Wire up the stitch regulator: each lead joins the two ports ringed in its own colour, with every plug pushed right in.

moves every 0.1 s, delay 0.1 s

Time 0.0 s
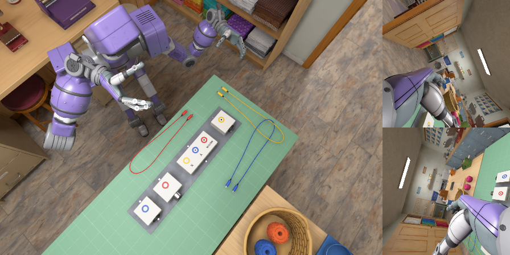C571 R459647335598484514519535408096t515488623i521606624m504606625r487607622e373694307 L537703410477485404404488525096t515512623i521394624m504394625r487393622e488772450

hold
Rm500498500
Ri498500500m500481499r500489501
Ri496500500m500456485r500458494
Ri495500500m502444462r502436467
Rm502457456r503448447
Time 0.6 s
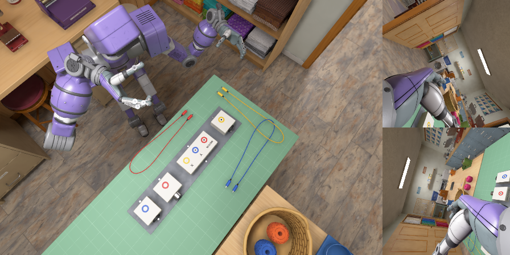C571 R459647335598484514519535408087t515488623i518605624m504574618r487579621e373694307 L537703410477485404404488525096t515512623i521394624m504394625r487393622e488772450

Ri498500500m502481468r502476456
Rm501495486r501496478
Rm500499493r500499493
Rm500500495r500500495
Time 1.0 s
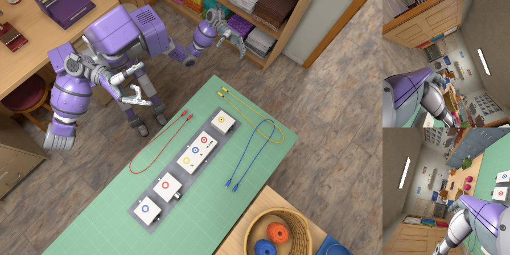C571 R459647335598484514519535408072t515488623i516605624m506543579r490540571e373694307 L537703410477485404404488525096t515512623i521394624m504394625r487393622e488772450

R500497500 L500497500e497497507
R499490501e499490501 L500490501e493490519
R499481502e498482502 L499482501e491481526
R499474502499500500500e498476503 L499475501499500500500e492475527
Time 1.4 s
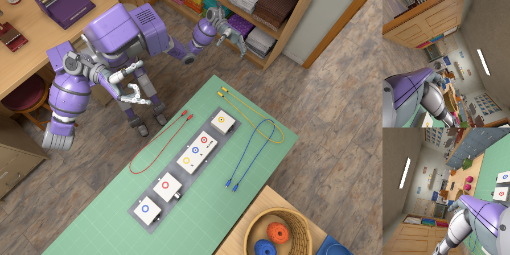C571 R458644335598484514519535408072t515488623i516605624m506544574r490540567e373692308 L537700410477485404404488525096t515512623i521394624m504394625r487393622e486771454

R499470501e498473504 L500470500e496471525
R500473501e497475504 L500472500e497472520
R500478501e496479504 L500478500e495475515
R500480499e496480503 L500480500e494476513
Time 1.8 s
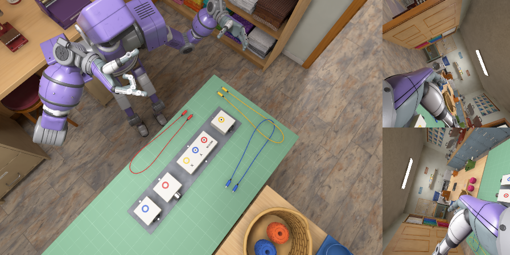C571 R458632336598484514519534408072t515488623i516605624m506544574r490540567e372681309 L537689411477485404404488525096t515512623i521394624m504394625r487393622e485759464

R500481498e495481504 L500481500e493475514
R501487497e494486503 L500486499501500500500e490477513
R502496497501500500500e496495502 L501496499e490485512
hold
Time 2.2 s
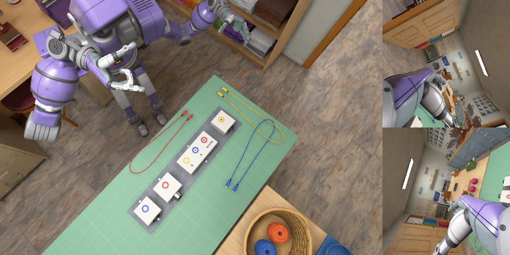C571 R458626335598484514519534408072t515488623i516605624m506544574r490540567e370674311 L537682410477485404404488525096t515512623i521394624m504394625r487393622e482749470

R501503499
R500499501
hold
B500500501
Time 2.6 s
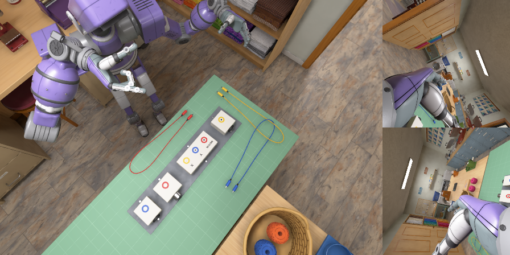C571 R459626334598484514519535408072t515488623i516605624m506544574r490540567e370674311 L537683410477485404404488525096t515512623i521394624m504394625r487393622e480748471

B500502511
B500505528
B500509547
B501511558
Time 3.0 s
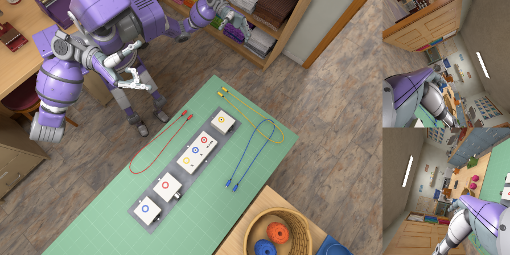C571 R464626338597484519523535409072t515488623i516605624m506544574r490540567e374674310 L538682418482485403403488520096t515512623i521394624m504394625r487393622e479748474

B501511558
B501509550
B500506533
hold
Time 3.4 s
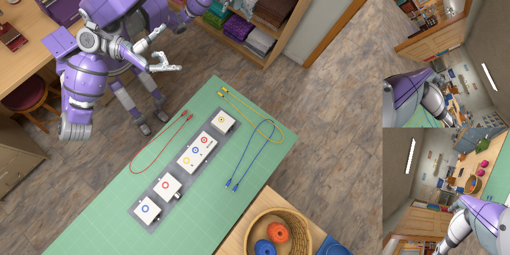C571 R481626352593484533537535414072t515488623i516605624m506544574r490540567e397674311 L542683442497485401401488505096t515512623i521394624m504394625r487393622e474748489

hold
hold
hold
hold
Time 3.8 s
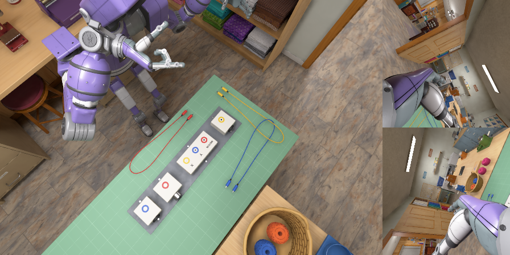C571 R482626353593484534538535414072t515488623i516605624m506544574r490540567e400674311 L542682444498485401401488504096t515512623i521394624m504394625r487393622e473748491

hold
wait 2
Rt500504501i500497501
Rt500509501i499491501
R499500500t500511501i499489501
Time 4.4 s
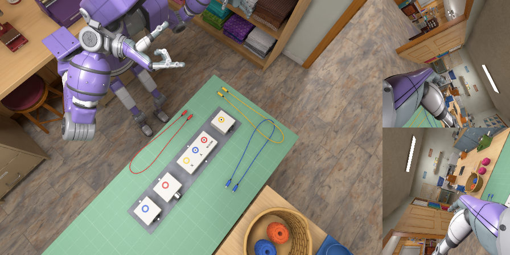C571 R482626353593484534538535414069t515490624i516604624m506544574r490540567e400674311 L542682444498485401401488504096t515512623i521394624m504394625r487393622e473748491

Rt500512500i500488500
Rt500511495i500488491
Rt500512489i501487486
Rt501512483i501488483
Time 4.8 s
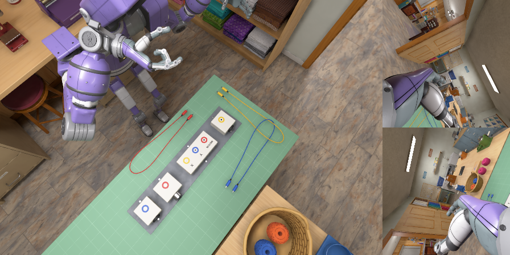C571 R481626353593484534538535414044t515505622i515586621m506544574r490540567e400674311 L542682444498485401401488504096t515512623i521394624m504394625r487393622e473748491

Rt500509487i501490490
Rt501511492i501490496
Rt501511497i501490499
Rt501510499i501495500
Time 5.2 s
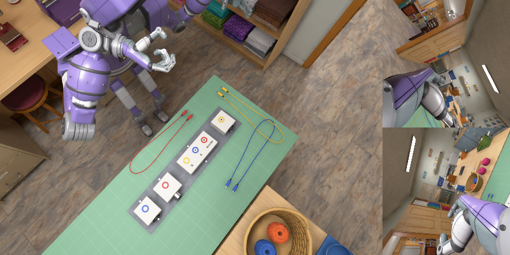C571 R481626353593484534538535414024t516519607i517572608m506544574r490540567e400674311 L542682444498485401401488504096t515512623i521394624m504394625r487393622e473748491

Rt501508499i501495500
Rt500500499i501497499r500500499
Rt499493500i500499500
Rt500497500i500498500
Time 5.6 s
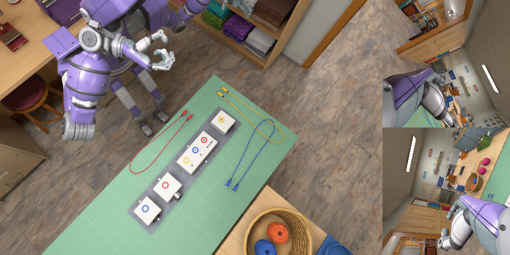C571 R481626353593484534538535414014t517526606i518566607m506544574r490540566e400674311 L542682444498485401401488504096t515512623i521394624m504394625r487393622e473748491

Rt500503500
Rt501504500
Rt501505500
Rt500505499i500494498m500500499
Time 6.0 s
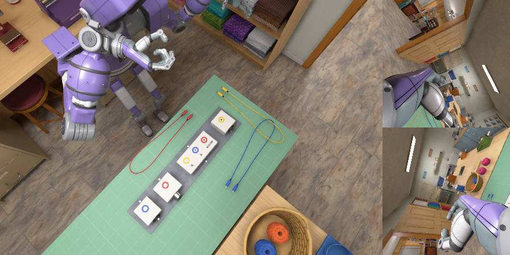C571 R481626353593484534538535414013t517526606i518565608m506544574r490540566e400674311 L542682444498485401401488504096t515512623i521394624m504394625r487393622e473748491

Rt500499500i500499500m501500500
Rt500501499i500498499m501500500
Rt500500501i500503501m500500501
hold
hold
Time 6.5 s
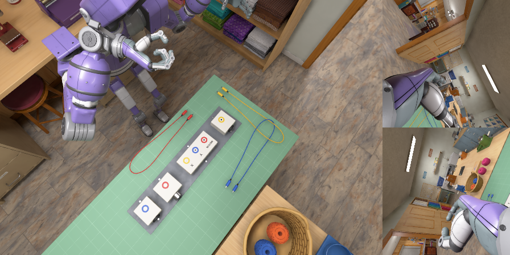C571 R481626353593484534538535414010t517529606i518564607m507543574r490540566e400674311 L542682444498485401401488504096t515512623i521394624m504394625r487393622e473748491

hold
R501501501
R503504504502497501500
R505509508506494502500e500503500
R508515513510490503500e498505499
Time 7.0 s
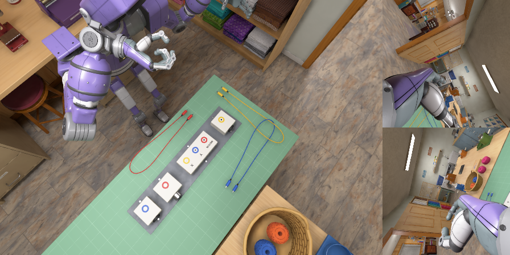C571 R482627354592484537540537416010t517529607i518565608m506543574r490540566e400674311 L542682444498485401401488504096t515512623i521394624m504394625r487393622e473748491

R509521519513487505500e497507498
R510526525518483507500e498510498
R509528530523480508500e498512499
R506531534529479511500e498515498
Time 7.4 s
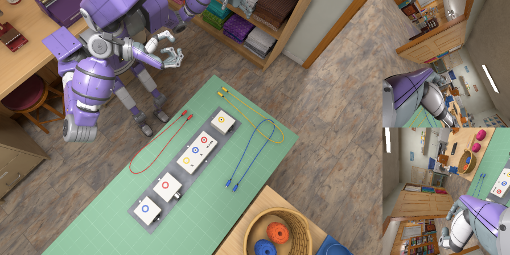C571 R486636364584481551551557436010t517529607i518565608m506543574r490540566e399677310 L542682444498485401401488504096t515512623i521394624m504394625r487393622e473748491

R502531537535477513500e496516498
R499530539542476516500e495518498
R495524536547477518500e495519499
R492518533553479522500e494522498
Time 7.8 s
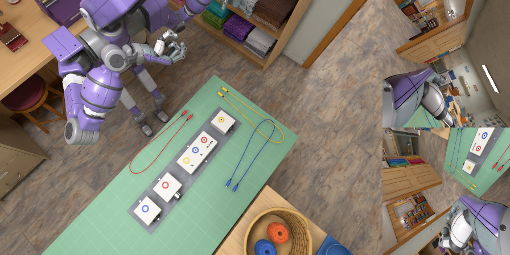C571 R486648379571466562548587493010t517529607i518565608m506543574r490540566e398684310 L542682444498485401401488504096t515512623i521394624m504394625r487393622e473748491

R492512525558481525500e494522499
R495506516563483528500e493522500
R500503503566486531500e492523501
R506503490568489533500e492524502
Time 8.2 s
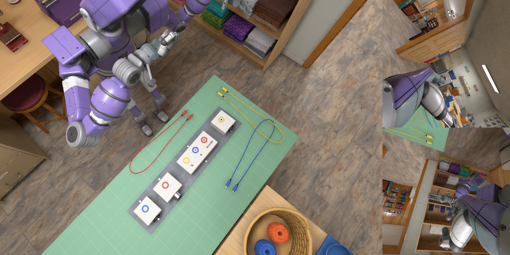C571 R483651388574447542509569572010t517529607i518565608m506543574r490540566e396692309 L542682444498485401401488504096t515512623i521394624m504394625r487393622e473748491

R514508477572492536500e491526502
R522517466572496538500
R528531458572500539500
R529547454569504539500
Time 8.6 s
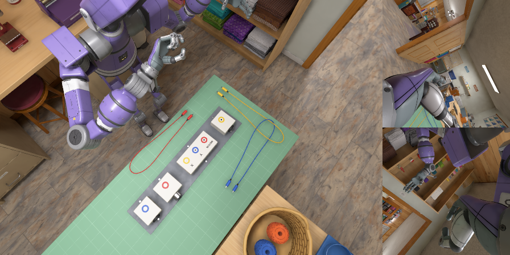C571 R491657376596472504488472595010t517529607i518565608m506543574r490540566e392702310 L542682444498485401401488504096t515512623i521394624m504394625r487393622e473748491

R527564452568508540500
R521578454565511540500
R512588461559514539500e488518505
R502596470553517538500e488515505
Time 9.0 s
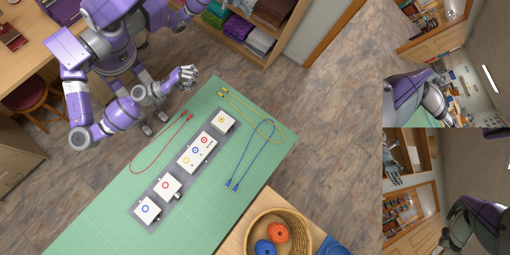C571 R501687357594533494534411532010t517529607i518565608m506543574r490540566e388711312 L542682444498485401401488504096t515512623i521394624m504394625r487393622e473748491

R492597478548519537500e489513505
R482593487541519535500e491513505
R474586494535518534500e491511504
R469576500529517531500e492509504
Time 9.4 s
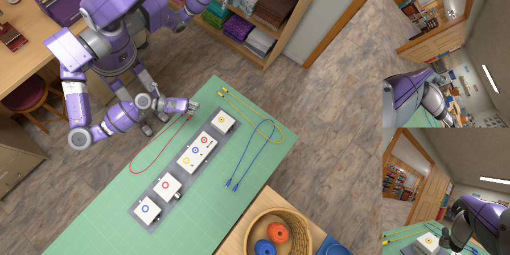C571 R496728349564576510574442465010t517529607i518565608m506543574r490540566e383718314 L542682444498485401401488504096t515512623i521394624m504394625r487393622e473748491

R468565503524516528500e494507503
R469553505519513524500e495507503
R473540506514510519500e496505502
R479527505509507514500
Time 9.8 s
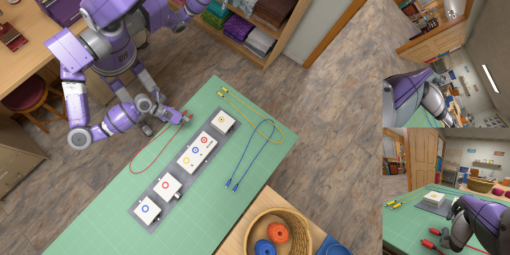C571 R482754351537589527577487437010t517529607i518565608m506543574r490540566e379721316 L542682444498485401401488504096t515512623i521394624m504394625r487393622e473748491

R487517503505505509500
R494508501502502504500
hold
hold
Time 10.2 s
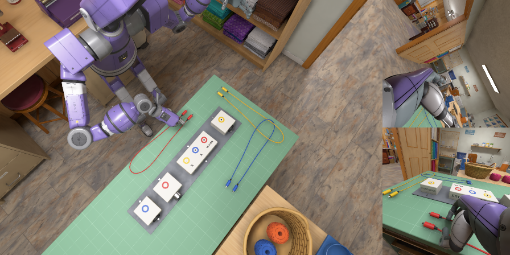C571 R476760352529591531574500433010t517529607i518565608m506543574r490540566e378723316 L542682444498485401401488504096t515512623i521394624m504394625r487393622e473748491

R507502508496500496500
R514505516492500492500
R518507521490500490500
R517507519490500490500e516520515
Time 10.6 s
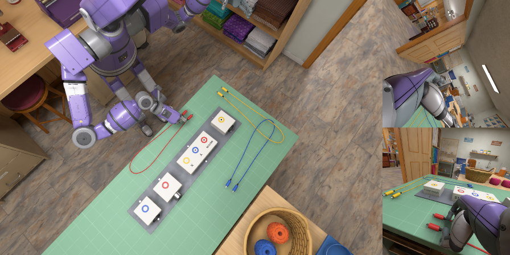C571 R480761356535590525574490433010t517529607i518565608m506543574r490540566e381726318 L542682444498485401401488504096t515512623i521394624m504394625r487393622e473748491

R510509512494501493500e509514510
R503511505
R500512501502500502500
R499510500504499505500
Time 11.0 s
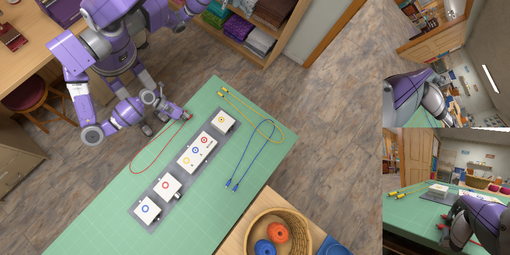C571 R484765360542589518572480433010t517529607i518565608m506543574r490540566e385732323 L542682444498485401401488504096t515512623i521394624m504394625r487393622e473748491

R498506501507498508500
R496504502509497510500
R496503503508496508500
R496503503505495506500
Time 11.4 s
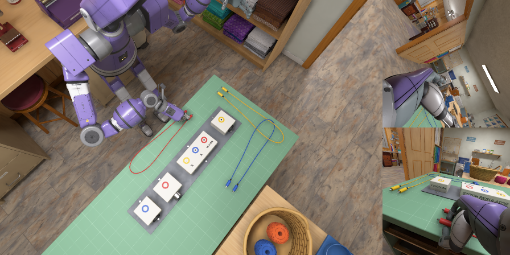C571 R482768361531591529575495435010t517529607i518565608m506543574r490540566e386731322 L542682444498485401401488504096t515512623i521394624m504394625r487393622e473748491

R498502501
R501501498
R502501498
hold
